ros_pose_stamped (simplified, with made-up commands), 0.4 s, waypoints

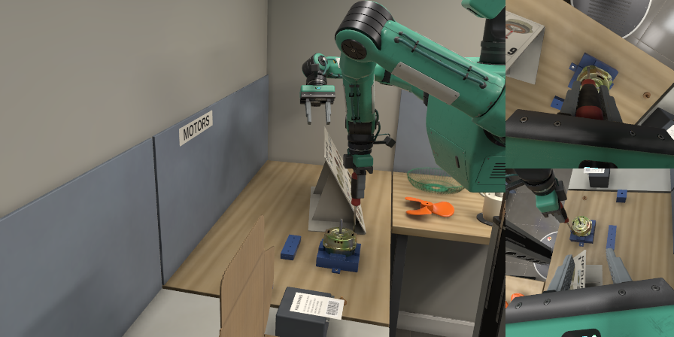R 434 -316 1213, 0 67 -74, 100 0 0, 50. L 339 -103 1050, -4 2 -100, -3 100 2, 29. Base. Camera 660 1187 1563, -1 -95 -32, -100 1 0
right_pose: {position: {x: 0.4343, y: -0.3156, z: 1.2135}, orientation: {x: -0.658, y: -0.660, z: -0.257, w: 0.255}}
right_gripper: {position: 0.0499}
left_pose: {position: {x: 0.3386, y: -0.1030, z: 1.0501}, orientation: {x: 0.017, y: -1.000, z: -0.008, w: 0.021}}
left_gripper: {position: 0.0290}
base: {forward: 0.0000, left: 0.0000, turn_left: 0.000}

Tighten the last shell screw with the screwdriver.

right_pose: {position: {x: 0.4343, y: -0.3155, z: 1.2134}, orientation: {x: -0.658, y: -0.660, z: -0.257, w: 0.255}}
left_pose: {position: {x: 0.3390, y: -0.1022, z: 1.0462}, orientation: {x: 0.015, y: -1.000, z: -0.008, w: 0.021}}
left_gripper: {position: 0.0004}
base: {forward: 0.0001, left: 0.0000, turn_left: 0.000}
